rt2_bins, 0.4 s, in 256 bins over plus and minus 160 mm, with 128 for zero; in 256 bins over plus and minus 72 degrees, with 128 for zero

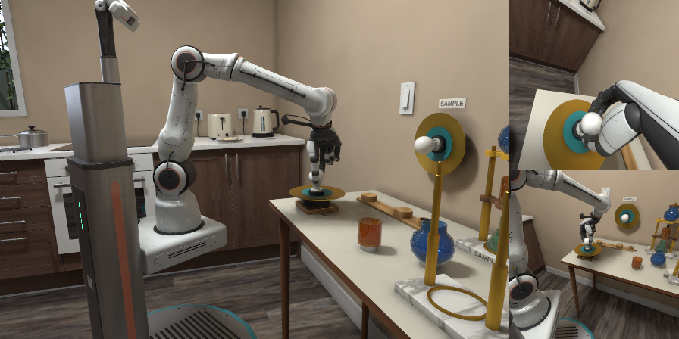R 479 -264 125, -1 1 -100, 88 48 0, 47, tips 21 31 177, 34 99 178, 9 99 177, -14 58 85, -30 58 77. Base. Camera -427 -929 366, 66 73 -19, 74 -68 -3

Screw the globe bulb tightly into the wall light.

0 128 128 128 127 128 77 195 128 128 128 128 128 128 128 128 128 128 129 125 128 129 126 128 128 128
